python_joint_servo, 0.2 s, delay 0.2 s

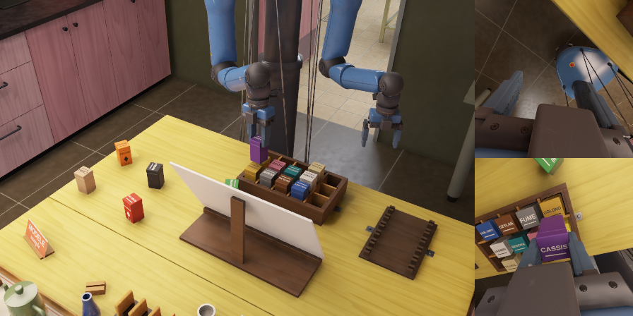R joints -26 -1 121 0 -114 63, 393 -67 181, 10 4 -99, -60 -79 -9, 44. L joints 29 -15 125 0 -110 -30, 300 340 127, 0 0 -100, 0 -100 0, 94. Torso joints 824. Base. Camera 1692 -42 1074, -80 -6 -60, -7 100 0
right.servo_j([-0.448, -0.020, 2.120, -0.007, -1.992, 1.100])
right.gripper.move(0.044)
left.servo_j([0.514, -0.264, 2.179, -0.001, -1.914, -0.516])
left.gripper.move(0.094)
torso.move(0.824)
base.move(0.000, 0.000, 0.000)

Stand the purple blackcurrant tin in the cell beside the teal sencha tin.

right.servo_j([-0.693, 0.095, 1.988, 0.003, -1.990, 1.243])
right.gripper.move(0.041)
left.servo_j([0.515, -0.264, 2.179, 0.000, -1.914, -0.517])
